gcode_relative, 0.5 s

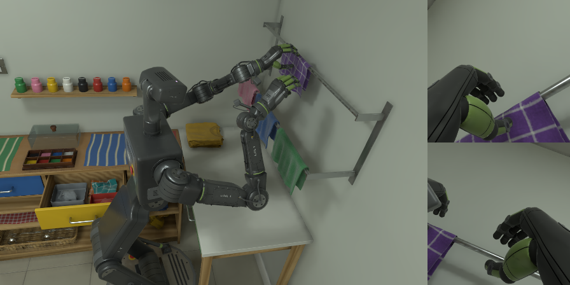R 524 -112 865, 98 20 -8, 8 1 100, 35, tips 15 22 124, 21 72 125, 4 72 125, -12 72 122, -28 75 110. L 634 41 898, 97 -17 -18, -18 3 -98, 35, tips 15 -22 125, 21 -73 126, 4 -72 125, -13 -73 122, -28 -75 109. Base. Camera -199 -962 1383, 36 71 -60, 92 -39 10

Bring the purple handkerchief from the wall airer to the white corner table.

T1 G91 G1 X32.7 Y41.8 Z9.3 A0.2 B-2.1 C-6.0 S35.6
T2 G91 G1 X3.2 Y62.7 Z5.4 A1.5 B7.1 C-2.5 S35.6
